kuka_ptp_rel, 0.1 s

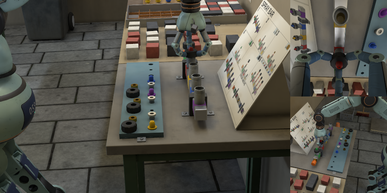R joints -10 42 71 -1 58 -141, 595 108 103, 1 1 -100, -87 49 0, 39, tips 0 -26 133, 25 14 133, -24 15 133. Torso joints 282. Base. Camera 447 -1407 647, -1 91 -41, 100 -1 -4

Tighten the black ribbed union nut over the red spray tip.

PTP_REL {A1 0.01, A2 0.13, A3 -0.25, A4 -0.08, A5 0.30, A6 12.02}
GRIP(22.5)
SET_thumb({thumb_x 0.0, thumb_y 3.1, thumb_z -1.3})
SET_index({index_x -4.6, index_y -2.4, index_z -2.4})
SET_middle({middle_x 4.0, middle_y -2.4, middle_z -2.7})
